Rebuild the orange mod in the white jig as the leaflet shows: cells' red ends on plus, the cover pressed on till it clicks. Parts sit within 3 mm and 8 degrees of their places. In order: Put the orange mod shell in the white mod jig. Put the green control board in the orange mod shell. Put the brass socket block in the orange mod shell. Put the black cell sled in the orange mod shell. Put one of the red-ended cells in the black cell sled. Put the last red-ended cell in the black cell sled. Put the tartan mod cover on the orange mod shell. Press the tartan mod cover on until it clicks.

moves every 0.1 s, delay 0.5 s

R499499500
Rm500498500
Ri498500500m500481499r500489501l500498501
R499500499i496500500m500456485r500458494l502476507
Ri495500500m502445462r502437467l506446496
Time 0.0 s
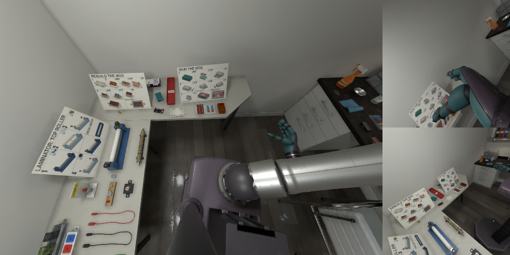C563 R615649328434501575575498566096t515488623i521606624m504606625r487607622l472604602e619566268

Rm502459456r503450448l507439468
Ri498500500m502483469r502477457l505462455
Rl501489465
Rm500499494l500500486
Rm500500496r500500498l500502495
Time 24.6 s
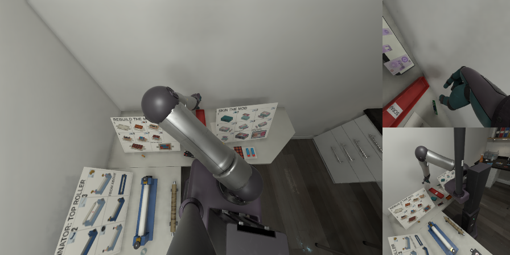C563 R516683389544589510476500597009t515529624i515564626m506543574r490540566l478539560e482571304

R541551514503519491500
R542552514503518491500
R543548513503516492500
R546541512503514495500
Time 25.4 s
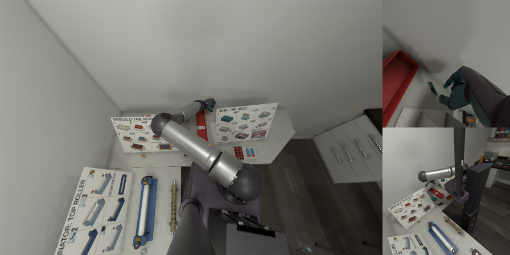C563 R546710399559581492520495598009t515529624i515564626m506543574r490540566l478539560e477623312

R515505503
R508504502
R505502500501500501500
hold
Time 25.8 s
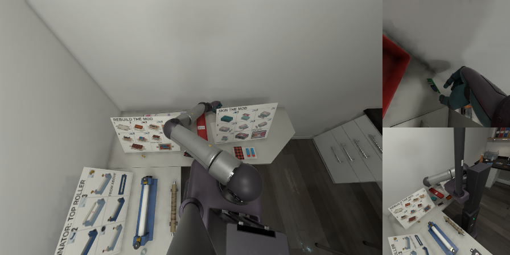C563 R561720403560579488531491595009t515529624i515564626m506543574r490540566l478539560e485633319

hold
hold
hold
hold
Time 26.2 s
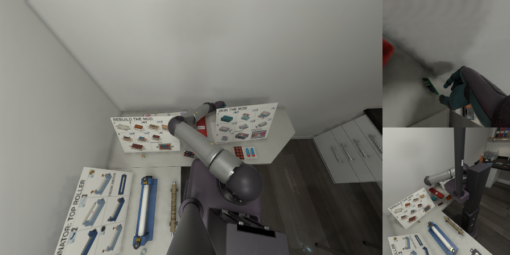C563 R566722404559580489531490595009t515529624i515564626m506543574r490540566l478539560e487634321

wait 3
Re502495504
hold
Re503490506
R501500500e505489508
R502505502e507495507
R502511505e510504507
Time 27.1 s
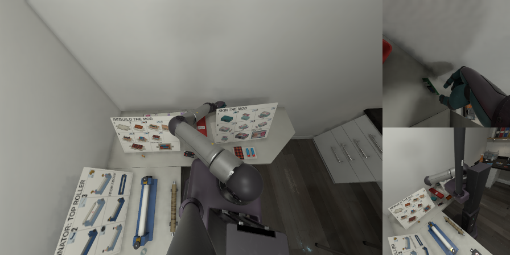C563 R566722404558580490531489594009t515529624i515564626m506543574r490540566l478539560e487633321

R502516506
R501520505
R501519502
R501517500
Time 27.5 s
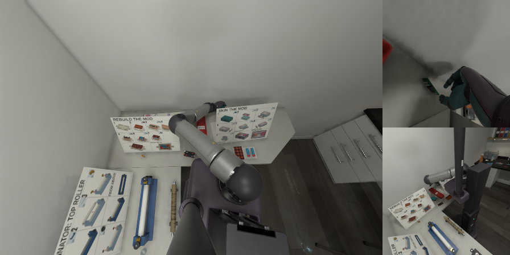C563 R566722404559580490531489594009t515529624i515564626m506543574r490540566l478539560e489630323

R501512499
R501508499500500500500
hold
hold
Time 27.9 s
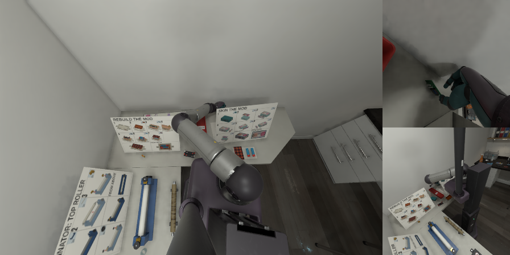C563 R566727406558580490531490594009t515529624i515564626m506543574r490540566l478539560e492635324

hold
Rt500505500i501494500
hold
Rt500505500i501494500
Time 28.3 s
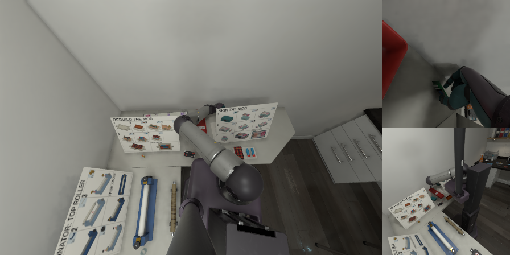C563 R566731406559580490531490594009t515529624i515564626m506543574r490540566l478539560e493638324

Rt500504500i501494500
Rt500504500i500494500
Rt500504500i501494499
Rt500501500i500496499
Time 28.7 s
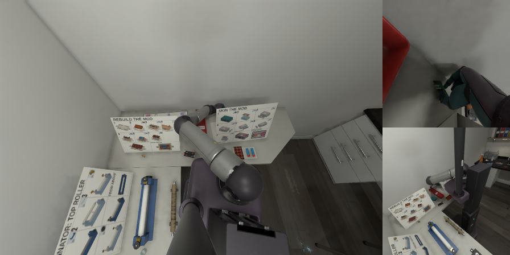C563 R566732406559580489531490594004t515532624i516560626m506543574r490540566l478539560e493638324

Rt500506498i501493498m500500499r500500499l501500499
Rt501510496i501490496m500500497r500500497l501500497
Rt501512495i502488495
Rt501512496m500500497r500500497l501500497
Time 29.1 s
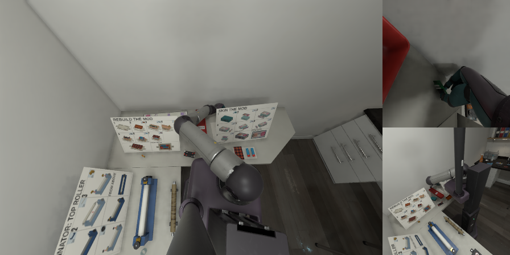C563 R566732406559580489531490594000t515536625i516554626m506543574r490540566l478539560e493638324

Rt501513496i502488496m500500497r500500497l501500497
Rm500500497r500500497
R500497499t501512497m500500497r500500497l500500498
R500495499m500500497r500500497l500500498
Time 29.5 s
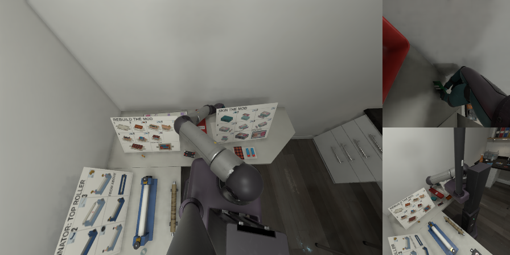C563 R566732406559580489531490594000t515536624i516553626m506543572r490540564l479539558e493638324

R500491499
R501488499t502512496m500500497r500501497l500501498
R501486499
R501485499
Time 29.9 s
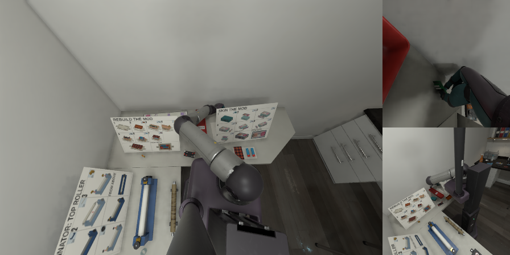C563 R566732406559580489531490594000t515537624i516553626m506543568r490540561l479539555e493638324

R501486499m500501498r500501499l500501499
R501489499
R501493499
Rm500501499r499502499l500501499
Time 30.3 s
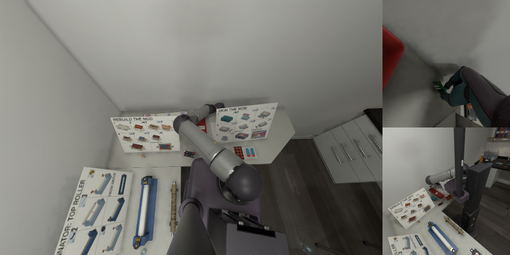C563 R566728406559580489531490594000t515537624i516553626m506544565r490541557l479540552e492635324

hold
hold
R494496495500499500500
R485492492500498500500
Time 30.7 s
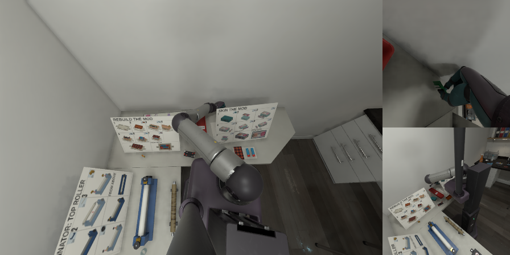C563 R566725407558580490531490594000t515537624i516553626m506545563r490541557l478541551e491632325

R473486487499493499500
R463482483499487499500
R453479478499479499500
R446478473499473500500
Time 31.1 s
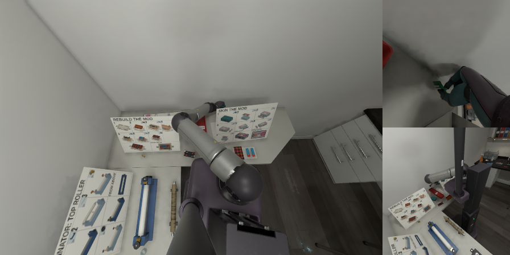C563 R565724406559580490531490595000t515537624i516553626m506545563r490543556l478542550e491632325

R442480468499469500500
R441483465499467500500
R443487465500468501500e467502442
R447491467500470501500e473509443
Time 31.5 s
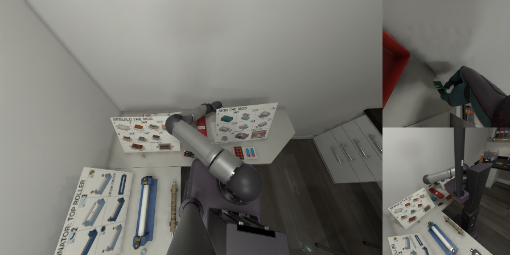C563 R555720402560580496519490598000t515537624i516553626m506545563r490543556l478542550e481627317

R456495472501474502500e481514451
R464497478501479502500e487512461
R478499486501487501500e493508476
R489499492e497504488
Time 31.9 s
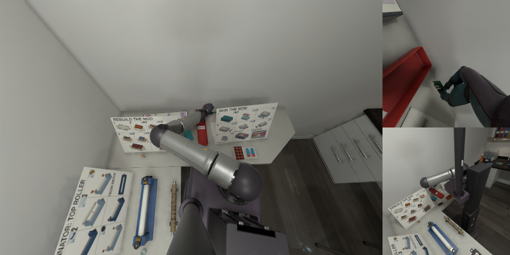C563 R536714393558580517484491598000t515537624i516553626m506545562r490543556l478542550e469624300

Re499501496
hold
hold
B499500500
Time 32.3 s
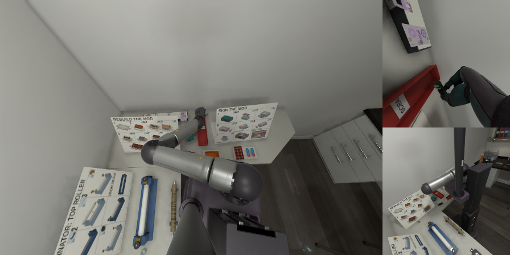C563 R523712386551580532460489591000t515537624i516553626m506545562r490543556l478542550e464628286

B493498500
B482496500
B469493499
B457490499
B447488499
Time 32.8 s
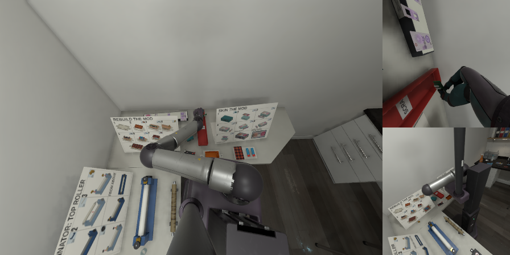C563 R522712385550580533458489590000t515537624i516553626m506545562r490543556l478542550e463628285

R501499499 B441487499
B437486499
B437485499
B439486499
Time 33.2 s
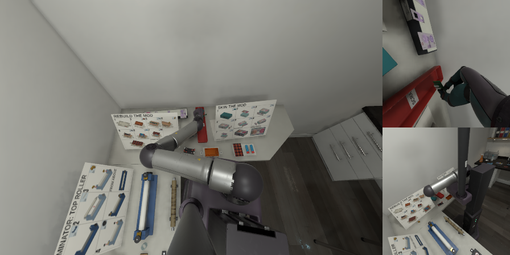C563 R522712384550580533458490590000t515537624i516553626m506545562r490543556l478542550e463628283

B445488499
B453490499
B463492500
B475494500
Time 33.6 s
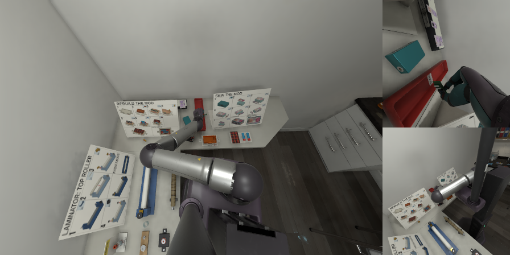C563 R522712385550580533458489590000t515537624i516553626m506545562r490543556l478542550e463628285

B489497500
hold
hold
hold
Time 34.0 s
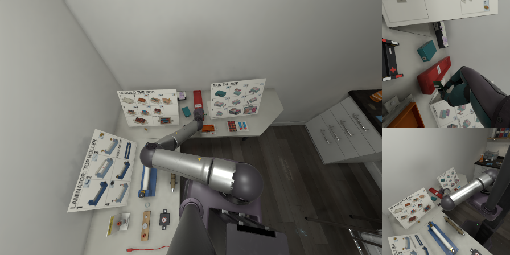C563 R522712386550580533458489590000t515537624i516553626m506545562r490543556l478542550e463628286

hold
hold
hold
hold
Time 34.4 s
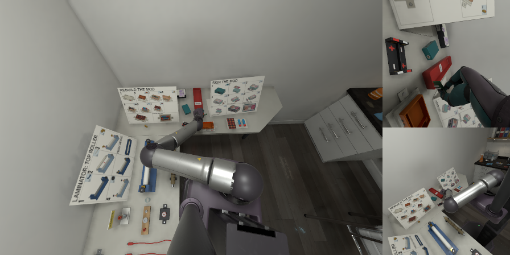C563 R522712385550580533458489590000t515537624i516553626m506545562r490543556l478542550e463628285

hold
Re500492505
Re501483512
Re502475518
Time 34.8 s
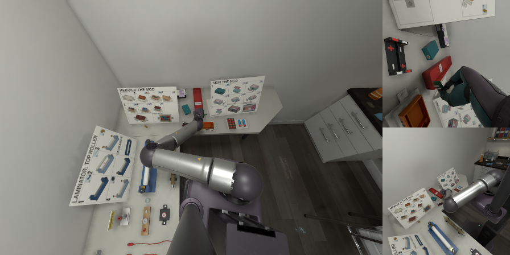C563 R522712385550580533458489590000t515537624i516553626m506545562r490543556l478542550e463628285

Re504471522
Re505471522
R504501495500503500500e504479515
R510503487501508500500e499494499
R517508477502515500500
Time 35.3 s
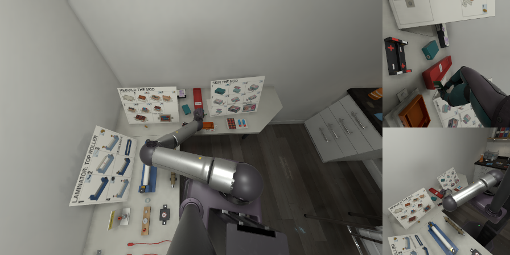C563 R522712385550580533458489590000t515537624i516553626m506545562r490543556l478542550e464624288

R523512467502521499500
R526516463503524499500
R526517464503523498500
R522516471502519498500
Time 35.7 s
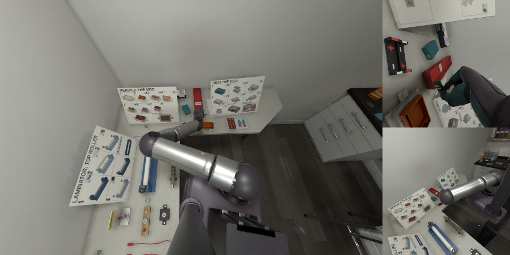C563 R523713384551580532461489591000t515537624i516553626m506545562r490543556l478542550e465617293

R515513480501513499500
R509510489501508499500
R505506494
R503503497500502500500
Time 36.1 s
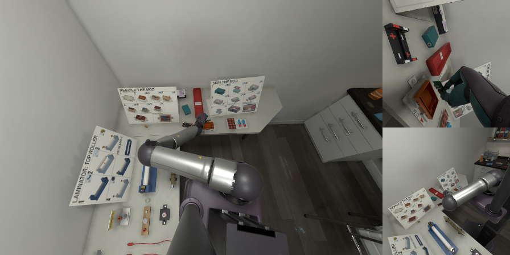C563 R531718373558579521483487598000t515537624i516553626m506545562r490543556l478542550e462627282

R502501498500501500500
hold
hold
hold
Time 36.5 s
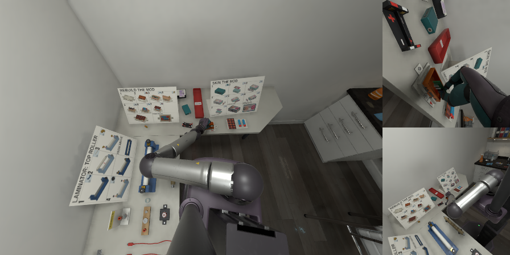C563 R535722368561578515495485599000t515537624i516553626m506545562r490543556l478542550e463635275

hold
hold
hold
hold
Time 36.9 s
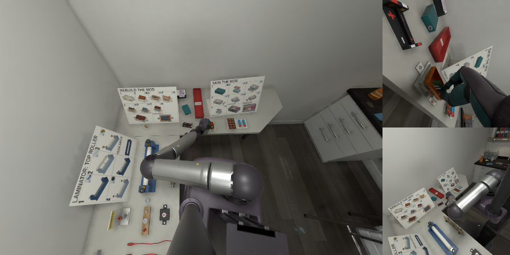C563 R535722368561578514496485599000t515537624i516553626m506545562r490543556l478542550e463636275

Re499497502
Re499495505
R500500499e499492508
Re499489510
Re500486514
Re500481518
Re501481519
R501501500
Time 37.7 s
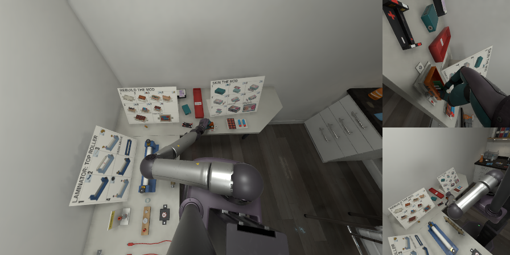C563 R535722368561578514496486599000t515537624i516553626m506545562r490543556l478542550e462634276

R501502501501501500500
R501502501
R501501501502501500500e500512491
R501502500e500507495
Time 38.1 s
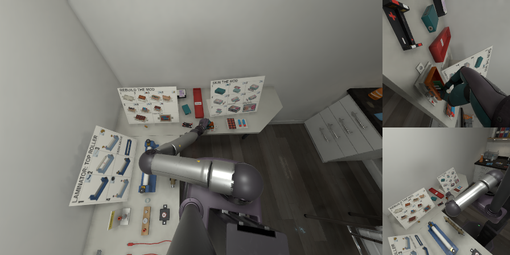C563 R535722368561578514496485599000t515537624i516553626m506545562r490543556l478542550e462628282

R501503500e501504500
R501504499
R501504499
hold
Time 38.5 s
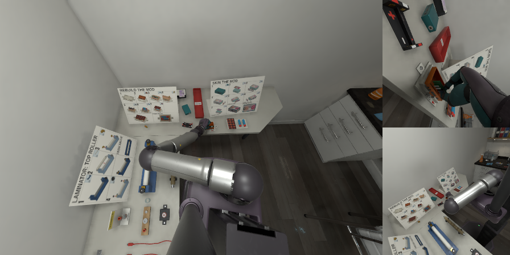C563 R535723368562578514497485599000t515537624i516553626m506545562r490543556l478542550e463630281

R500501499
R499500499
R499500499
R500501498500500501500t503512496
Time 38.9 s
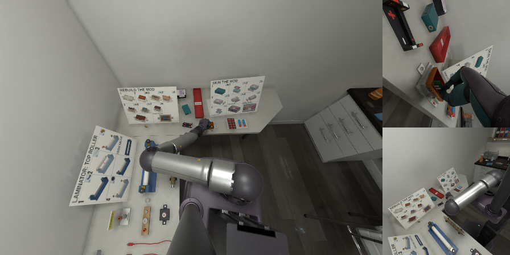C563 R535724368562577515497484599000t515537624i516553626m506545562r490543556l478542550e463631281

R502502498500500503500e501490513
R503503498500500504500e502485520
R503503498500500504500e503486520
R502502499e502489514
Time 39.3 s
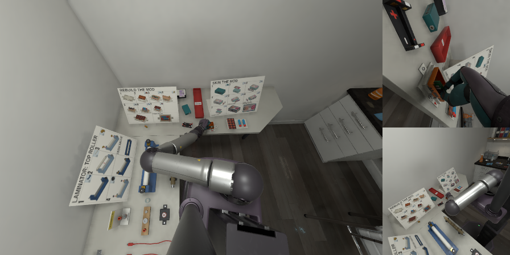C563 R534725368562577515497484599000t515537624i516553626m506545562r490543556l478542550e463632280

Re501494507
Re501499503
Re500501500
Re500502499
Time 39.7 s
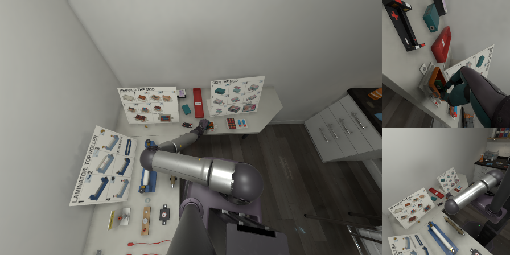C563 R535725368560579515498484599000t515537624i516553626m506545562r490543556l478542550e463628285

Re500502499
Re500501499
Re500501499
Re500502499
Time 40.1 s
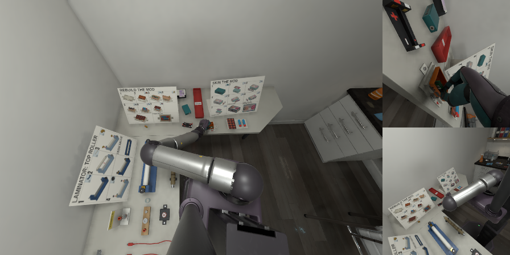C563 R535726368558580515498484599000t515537624i516554626m506545562r490543556l478542550e464627287

Re500502499
Re500503498
R501500499e500502498
R501499499t503511496i502488496
Rt502505498i501494498
Rt500499500i500500499
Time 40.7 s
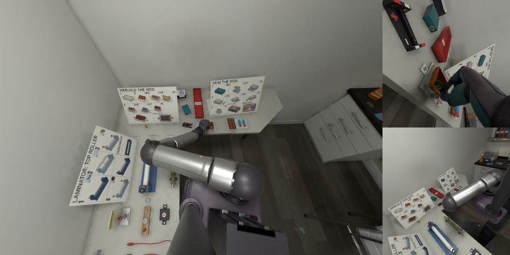C563 R535726368558580514498484599000t515537624i516554626m506545562r490543556l478542550e464627287

Rt500498500i500502500
R501500499t500496500i499504500
Rt500494500i499508500m500499503r500498502l500499502
Rt500494500m500500504r500499504l500499503
Rt500499500i499504499m500499505r501497505l501498506
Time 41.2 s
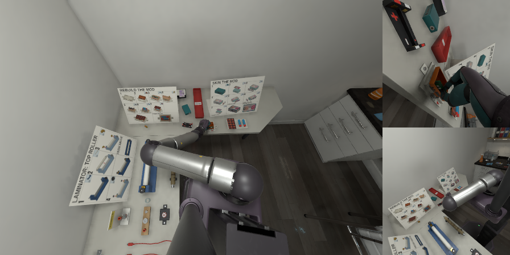C563 R535726368558580515498484599000t515537624i516554626m506545562r490543556l478542550e464627287

Ri500501500m500497505r500499506l501499503
Rm500498505r500500504l501498503
Rm500500502r500501503l501499503
Ri500499500m500500502r500500502l500499504
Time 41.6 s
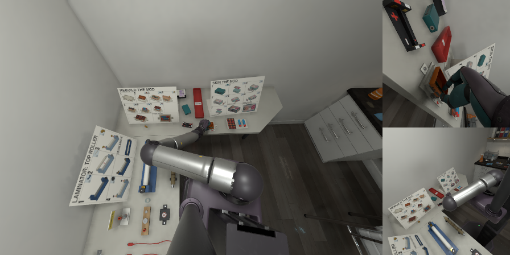C563 R535726368558580514498484599005t514532624i516559626m506545564r490542557l478541552e464627287

R501498500m500500502r500500502l500500502
R501497500m500500502l500500501
R502496499m500500502r500500501
R502496499m500501502
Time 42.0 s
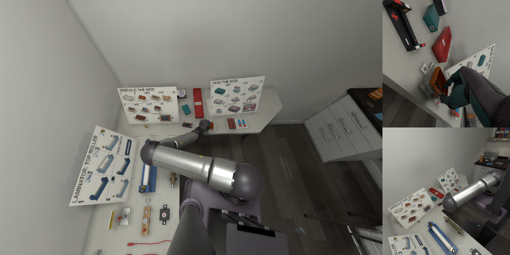C563 R535726368558580515498484599006t515531624i515562626m506542570r490541563l479539556e464627287

hold
R501498499
hold
hold
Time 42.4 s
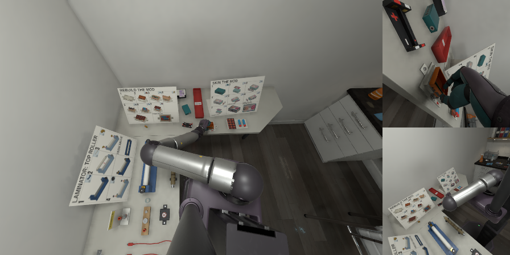C563 R535726368558580515498484599005t515532624i516561626m506543572r490541565l478539559e464626287

hold
hold
hold
R501499499
hold
